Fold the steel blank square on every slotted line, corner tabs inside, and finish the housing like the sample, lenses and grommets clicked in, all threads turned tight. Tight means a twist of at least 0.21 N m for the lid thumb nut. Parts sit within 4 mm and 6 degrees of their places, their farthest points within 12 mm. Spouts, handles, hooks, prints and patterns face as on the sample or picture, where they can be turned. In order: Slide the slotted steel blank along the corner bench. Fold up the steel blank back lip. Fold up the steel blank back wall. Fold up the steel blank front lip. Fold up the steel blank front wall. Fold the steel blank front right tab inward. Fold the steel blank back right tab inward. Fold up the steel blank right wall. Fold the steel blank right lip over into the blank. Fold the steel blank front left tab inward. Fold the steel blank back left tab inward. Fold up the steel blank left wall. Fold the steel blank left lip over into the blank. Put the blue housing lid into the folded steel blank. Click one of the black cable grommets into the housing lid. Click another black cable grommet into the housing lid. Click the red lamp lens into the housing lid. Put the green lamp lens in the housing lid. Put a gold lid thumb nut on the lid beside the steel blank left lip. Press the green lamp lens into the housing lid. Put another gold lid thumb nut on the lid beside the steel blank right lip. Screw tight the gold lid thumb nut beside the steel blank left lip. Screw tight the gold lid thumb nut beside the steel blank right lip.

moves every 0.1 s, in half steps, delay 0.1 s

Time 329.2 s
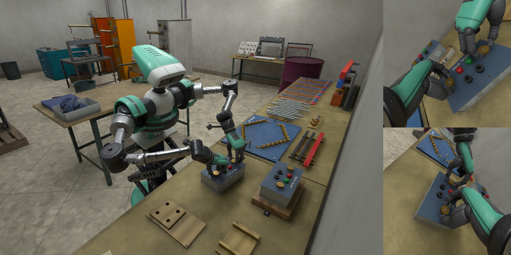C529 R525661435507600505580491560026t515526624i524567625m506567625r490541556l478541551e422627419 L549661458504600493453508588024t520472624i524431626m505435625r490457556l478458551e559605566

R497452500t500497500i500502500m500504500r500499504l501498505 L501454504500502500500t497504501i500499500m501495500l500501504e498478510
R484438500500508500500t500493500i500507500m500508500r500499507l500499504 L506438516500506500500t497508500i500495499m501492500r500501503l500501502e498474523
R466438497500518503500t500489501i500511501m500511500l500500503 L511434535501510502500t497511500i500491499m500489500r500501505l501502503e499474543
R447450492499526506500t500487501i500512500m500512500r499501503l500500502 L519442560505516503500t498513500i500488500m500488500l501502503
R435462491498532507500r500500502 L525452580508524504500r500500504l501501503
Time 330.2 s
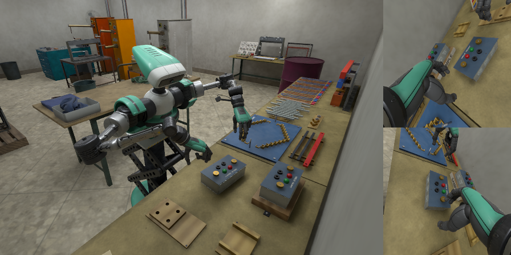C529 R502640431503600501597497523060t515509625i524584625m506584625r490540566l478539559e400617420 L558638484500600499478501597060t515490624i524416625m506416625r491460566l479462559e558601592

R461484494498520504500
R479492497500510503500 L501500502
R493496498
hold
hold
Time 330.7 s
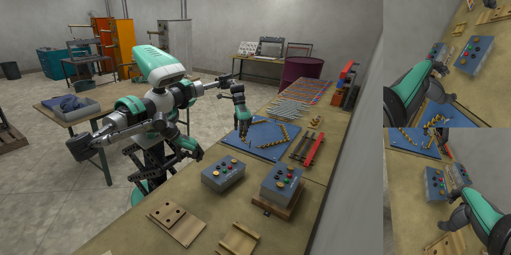C529 R495637430500600500599500511060t515509625i524584625m506584625r490540566l478539559e391615423 L559637486500600500480500598060t515490624i524416625m506416625r491460566l479462559e557602595

hold
hold
hold
hold
hold
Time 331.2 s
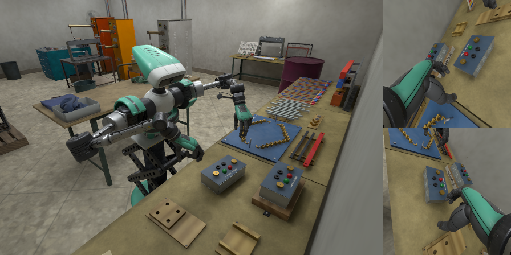C529 R495637430500600500599500511060t515509625i524584625m506584625r490540566l478539559e391615423 L559637486500600500480500598060t515490624i524416625m506416625r491460566l479462559e557602594

hold
hold
hold
hold
hold
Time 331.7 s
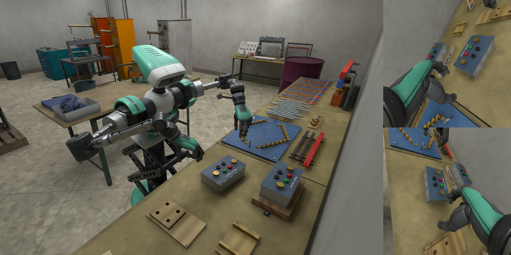C529 R495637430500600500599500511060t515509625i524584625m506584625r490540566l478539559e391615423 L559637486500600500480500598060t515490624i524416625m506416625r491460566l479462559e557602594

done
